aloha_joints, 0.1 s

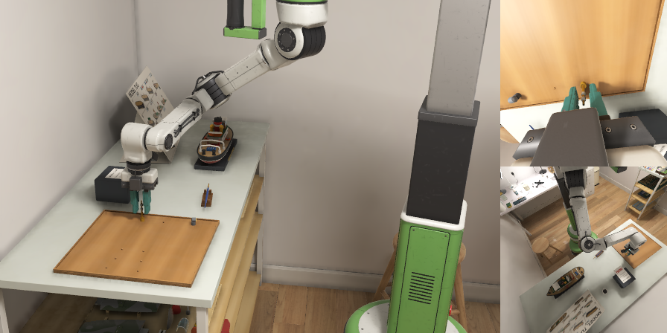R joints 21 58 -108 106 54 -84 -12, 714 248 889, 0 -1 -100, 97 24 0, 24. Torso joints 580. Base. Camera -148 1606 1692, 33 -86 -39, -93 -37 2
[0.371, 1.007, -1.893, 1.842, 0.939, -1.461, -0.208, 0.25, 0.580, 0.000, 0.000, 0.000]

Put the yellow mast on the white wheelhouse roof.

[0.370, 0.977, -1.917, 1.793, 0.905, -1.417, -0.229, 0.22, 0.580, 0.000, 0.000, 0.000]
